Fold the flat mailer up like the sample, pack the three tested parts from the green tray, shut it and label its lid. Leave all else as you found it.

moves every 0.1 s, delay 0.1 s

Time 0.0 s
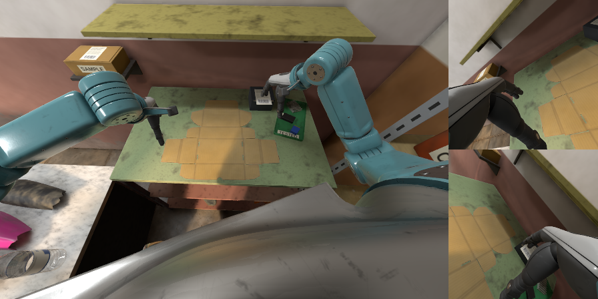C558 R537590354500600500468500595096t515488623i521606624m504606625e589584293 L443588326500600500532500405096t515512623i521394624m504394625e388555267 E481559

hold
E510499
E534498
E563496
E580495
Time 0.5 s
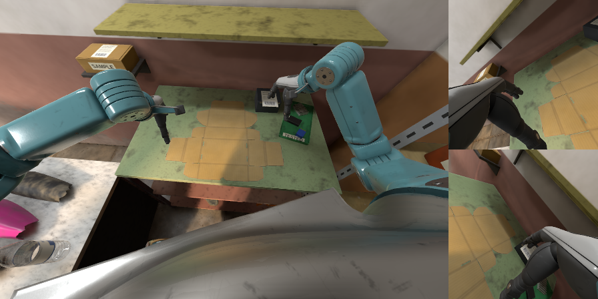C558 R546590350500600500476500597096t515488623i521606624m504606625e594584285 L450589330500600500525500403096t515512623i521394624m504394625e391555275 E486559

E577495
E553496
hold
hold
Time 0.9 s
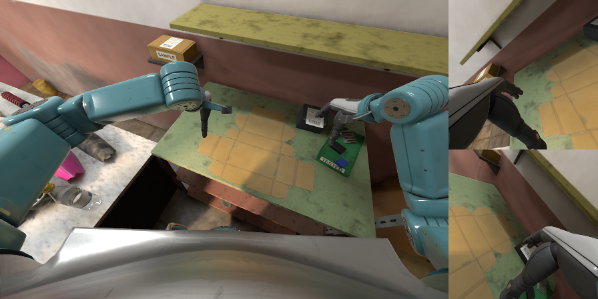C557 R579590329500600500506500600096t515488623i521606624m504606625e605584252 L482589338500600500494500400096t515512623i521394624m504394625e409555304 E503557

hold
hold
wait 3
B495505492
B487515477
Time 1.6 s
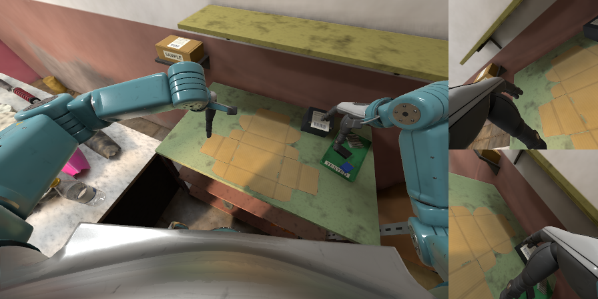C557 R580590328500600500507500600096t515488623i521606624m504606625e605584251 L483589338500600500493500400096t515512623i521394624m504394625e409555305 E504557

B478527461
B470536448
B466542439
B464544435
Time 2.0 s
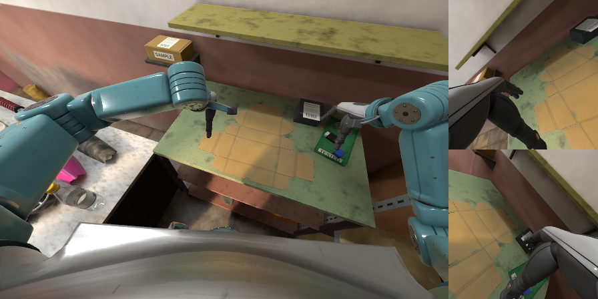C557 R580591328500600500507500600096t515488623i521606624m504606625e605584250 L483589338500600500493500400096t515512623i521394624m504394625e409555305 E504557

B465543437
B469539444
B475531455
B483520469
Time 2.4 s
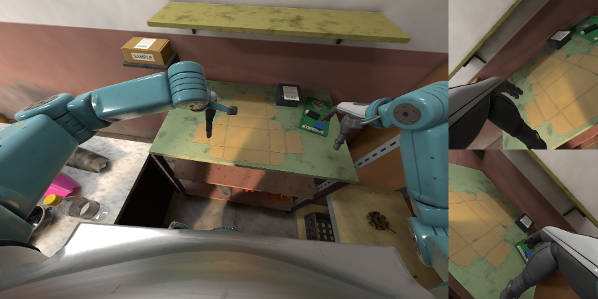C557 R580590328500600500507500600096t515488623i521606624m504606625e605584251 L483589339500600500493500400096t515512623i521394624m504394625e410555306 E504557

B493509485
hold
hold
hold
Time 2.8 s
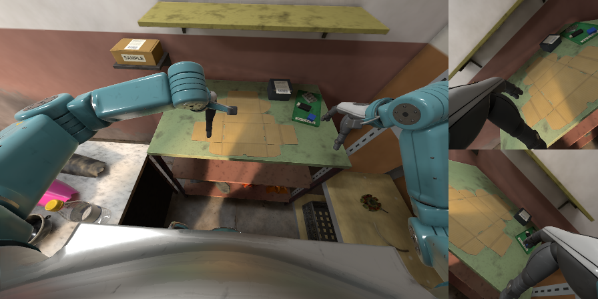C557 R580591328500600500507500600096t515488623i521606624m504606625e605584251 L483589338500600500493500400096t515512623i521394624m504394625e409555305 E504557

hold
hold
hold
R499500504 L500501503t500499500i500501500m500502500
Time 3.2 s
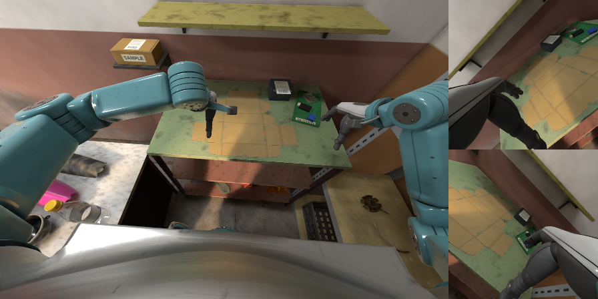C557 R580590328500600500507500600096t515488623i521606624m504606625e605584251 L483589338500600500493500400096t515512623i521394624m504394625e409555305 E504557

R498500509502500499500 L499501508501501499500t500493501i500507501m500507500
R496501524504500499500 L497503521503502496500t500489501i500512501m500512500
R493502538506500498500 L495505533505503494500t500485501i500514501m500512500
R490503547508500497500 L494507541506503493500t500487500i500512500m500512500
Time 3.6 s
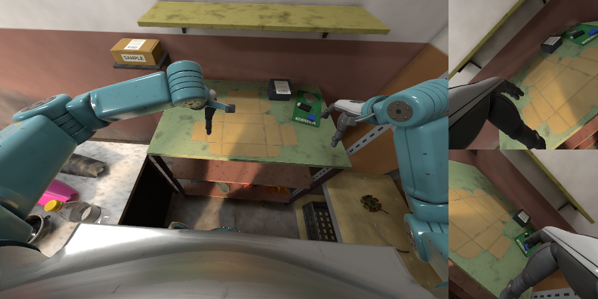C557 R579591333501600503507497600096t515488623i521606624m504606625e603584254 L483590343502600502492502400089t515506624i521402625m504401625e408555305 E504557

R490503550509500497500 L493508544507504493500t500492500i500505500m500507500
R490502551509500497500 L493507544507504493500t500490500i500506500m500505500e492503495
R490502551510501497500 L493507544507504492500t500497500i500501500m500502500e495502497
R490503551510500497500 L494507544507504492500t500496500i500502500e498504498
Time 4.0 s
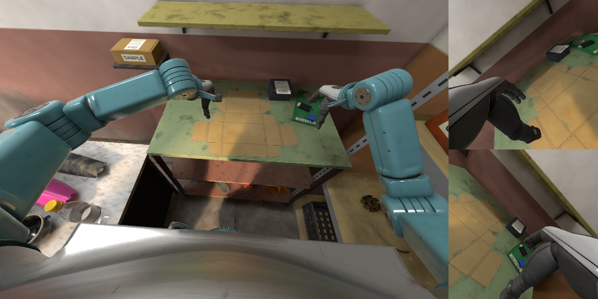C557 R576592354505599514507486599096t515488623i521606624m504606625e596584265 L480593361512599510487512402065t515492624i521413626m504412625e404557302 E504557

R490504550509500497500 L494509544507504492500t501484498i500510499m500507499e502505499
R491506550509500497500 L494511543507504492500t500501500i500501500m500502500
R491510549510500497500 L494514541507503493500i500499500m500502500
R491518547509500497500 L495520539506503493500i500496500
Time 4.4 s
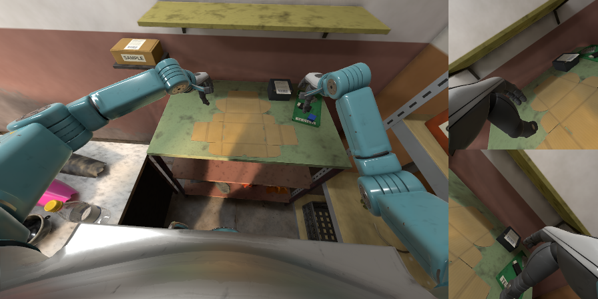C557 R572593376509596526506474596096t515488623i521606624m504606625e587582276 L478596380524595518483522404048t516482624i521420625m504417625e405559302 E504557

R491524544508500498500 L496524538506503493500
R492526542508500498500 L496526535506503494500
R493524538508500498500 L496524531505503495500
R494517526506500498500 L497516522504502496500
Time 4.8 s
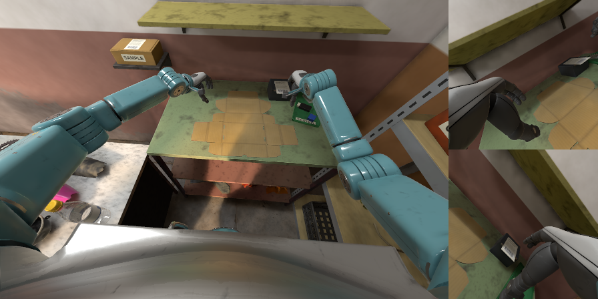C557 R568602395513592536505463593096t515488623i521606624m504606625e576578285 L476606396534591524481532407059t515490624i521416625m504416625e413562304 E504557

R497509513 L498507512
R499503504 L500503504
hold
hold
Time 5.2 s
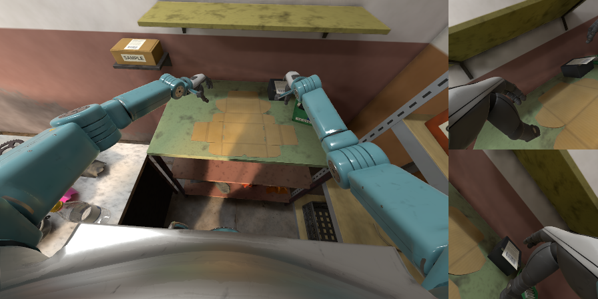C557 R567607403514590541504458591096t515488623i521606624m504606625e570575289 L476610402537589527480535409060t515490624i521416625m504416625e419562305 E504557

hold
L500500500
hold
R501500501
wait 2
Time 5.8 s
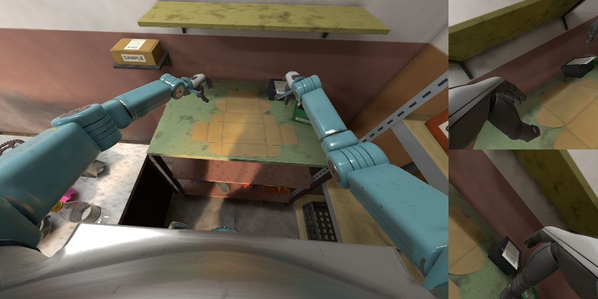C557 R567607403514590541504458591096t515488623i521606624m504606625e570575289 L476610403537589527481535409060t515490624i521416625m504416625e419562306 E504557

hold
R500503500 L500503500
R500510500e496513500 L500510500e501518498
R500520501e495525500 L500519500e501535496
R499527501e495532500 L500527501e502542496
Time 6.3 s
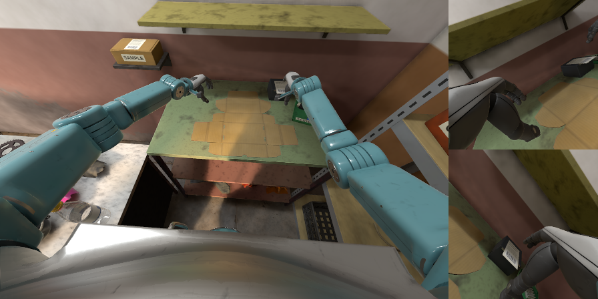C557 R567608402514590541504458591096t515488623i521606624m504606625e569578289 L476611402537589526481535408060t515491624i521416625m504416625e420567304 E504557

R500526501e495531500 L500526502e503539497
R500524500e496529500 L500524500e502536498
R500521500e497528501 L500520500e500534498
R500517500e498529501 L500518500e500534498
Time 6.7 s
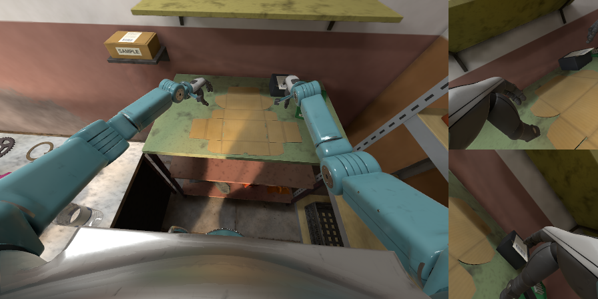C557 R566610399514590541504458591096t515488623i521606624m504606625e567579286 L475613399537589526481535409060t515491624i521416625m504416625e420571300 E504557

R500512500e498529501 L500513500e499534498
R500504500e498518501 L500504500e501523498
Le502509498
R500498499
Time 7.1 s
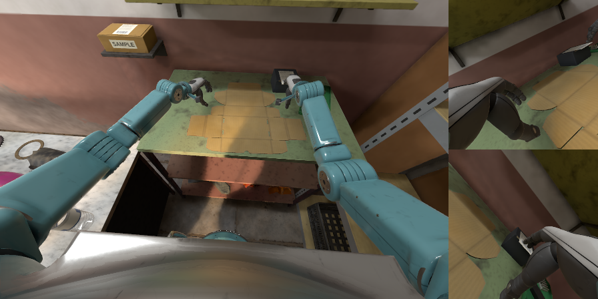C557 R566607396514590541504458591096t515488623i521606624m504606625e566582283 L475610396537589526481535408060t515491624i521416625m504416625e420576296 E504557

hold
hold
hold
R500500500 Le504504498
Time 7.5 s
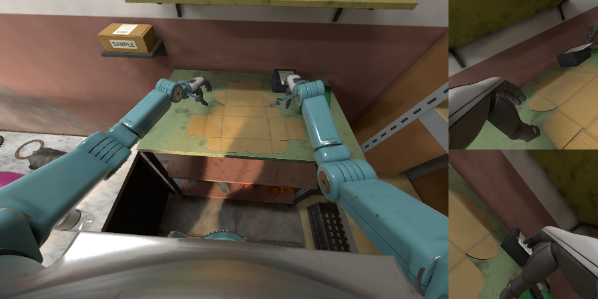C557 R566606396514590541504458591096t515488623i521606624m504606625e566582283 L475609396537589527481535409060t515491624i521416625m504416625e420576296 E504557

Le508507496
hold
Le505504498
hold
